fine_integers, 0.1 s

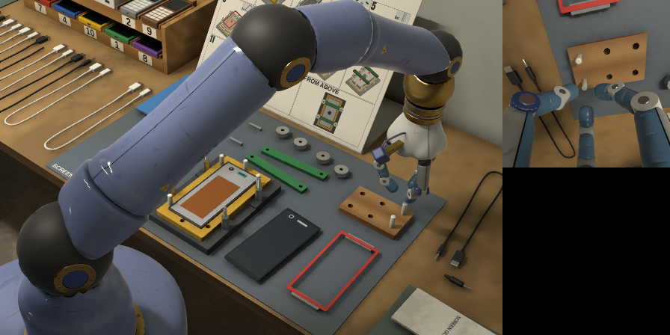R 587 -189 74, 0 0 -100, 64 77 0, 22, tips 0 -19 147, 16 10 146, -16 10 146. Base. Camera -268 -530 865, 60 47 -65, 63 -78 2
58716,-18928,7372,-10595,-29519,-28,2197,0,-1874,14660,1639,976,14633,-1646,974,14630,0,0,0

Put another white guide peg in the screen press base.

58933,-19046,5945,-10610,-29635,-46,2213,0,-1884,14659,1645,989,14630,-1649,987,14626,25,-11,-2
